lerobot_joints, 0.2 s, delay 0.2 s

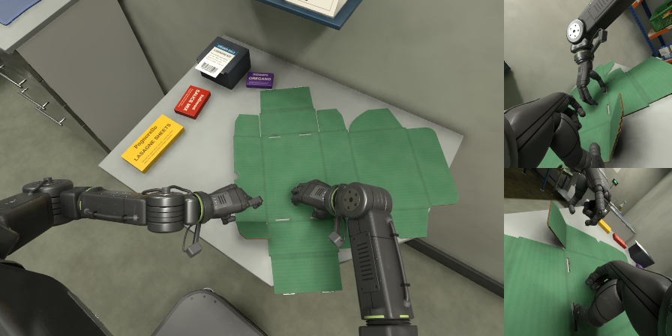R joints 47 27 -56 77 83 -68 -58, 522 -62 14, 1 2 -100, 0 100 2, 39, tips 15 20 103, 17 73 105, 3 70 105, -10 71 102, -23 73 92. L joints 18 37 -53 130 6 -64 40, 415 43 57, 23 -13 -96, -84 47 -27, 30, tips 13 -10 91, 13 -68 91, 5 -37 63, -8 -34 56, -18 -33 50. Torso joints 745. Base. Camera 267 -164 751, 32 34 -89, 61 -79 -8
{"right_j1.pos": 47.2, "right_j2.pos": 26.8, "right_j3.pos": -56.2, "right_j4.pos": 77.0, "right_j5.pos": 82.6, "right_j6.pos": -67.7, "right_j7.pos": -57.8, "right_grip.pos": 48, "right_thumb_x.pos": 15.2, "right_thumb_y.pos": 20.4, "right_thumb_z.pos": 103.0, "right_index_x.pos": 16.7, "right_index_y.pos": 72.9, "right_index_z.pos": 105.4, "right_middle_x.pos": 3.0, "right_middle_y.pos": 70.4, "right_middle_z.pos": 104.8, "right_ring_x.pos": -10.4, "right_ring_y.pos": 71.0, "right_ring_z.pos": 102.3, "right_little_x.pos": -22.9, "right_little_y.pos": 72.5, "right_little_z.pos": 91.6, "left_j1.pos": 17.8, "left_j2.pos": 36.8, "left_j3.pos": -53.4, "left_j4.pos": 130.0, "left_j5.pos": 5.8, "left_j6.pos": -64.0, "left_j7.pos": 40.0, "left_grip.pos": 37, "left_thumb_x.pos": 12.7, "left_thumb_y.pos": -10.1, "left_thumb_z.pos": 90.7, "left_index_x.pos": 13.2, "left_index_y.pos": -68.3, "left_index_z.pos": 91.3, "left_middle_x.pos": 5.4, "left_middle_y.pos": -36.8, "left_middle_z.pos": 62.9, "left_ring_x.pos": -8.3, "left_ring_y.pos": -33.9, "left_ring_z.pos": 55.7, "left_little_x.pos": -18.0, "left_little_y.pos": -32.8, "left_little_z.pos": 50.4, "t1.pos": 744.7, "forward.pos": 0.0, "left.pos": 0.0, "turn_left.pos": 0.0}

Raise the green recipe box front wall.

{"right_j1.pos": 47.6, "right_j2.pos": 27.4, "right_j3.pos": -56.4, "right_j4.pos": 81.0, "right_j5.pos": 78.1, "right_j6.pos": -66.1, "right_j7.pos": -47.3, "right_grip.pos": 77, "right_thumb_x.pos": 13.1, "right_thumb_y.pos": -0.6, "right_thumb_z.pos": 105.3, "right_index_x.pos": 17.7, "right_index_y.pos": 79.1, "right_index_z.pos": 105.6, "right_middle_x.pos": 3.5, "right_middle_y.pos": 79.2, "right_middle_z.pos": 105.4, "right_ring_x.pos": -10.4, "right_ring_y.pos": 79.0, "right_ring_z.pos": 102.3, "right_little_x.pos": -22.9, "right_little_y.pos": 80.5, "right_little_z.pos": 89.6, "left_j1.pos": 9.8, "left_j2.pos": 33.7, "left_j3.pos": -55.7, "left_j4.pos": 140.4, "left_j5.pos": -14.4, "left_j6.pos": -73.4, "left_j7.pos": 47.8, "left_grip.pos": 37, "left_thumb_x.pos": 12.3, "left_thumb_y.pos": -10.0, "left_thumb_z.pos": 90.6, "left_index_x.pos": 13.1, "left_index_y.pos": -68.4, "left_index_z.pos": 90.5, "left_middle_x.pos": 5.4, "left_middle_y.pos": -36.8, "left_middle_z.pos": 63.1, "left_ring_x.pos": -8.6, "left_ring_y.pos": -34.0, "left_ring_z.pos": 56.1, "left_little_x.pos": -17.9, "left_little_y.pos": -32.9, "left_little_z.pos": 50.8, "t1.pos": 745.0, "forward.pos": 0.2, "left.pos": 0.1, "turn_left.pos": 0.0}
